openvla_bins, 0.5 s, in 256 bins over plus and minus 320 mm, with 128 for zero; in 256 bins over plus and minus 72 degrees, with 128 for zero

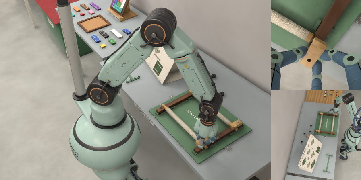R 296 227 1172, 7 70 71, 52 58 -62, 21, tips 0 -25 147, 12 9 144, -12 9 144. Base. Camera 1047, -10 -74 -66

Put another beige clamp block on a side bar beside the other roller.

129 132 131 128 128 128 10 128 128 128 128 128 128 128 128 128 128 128 128
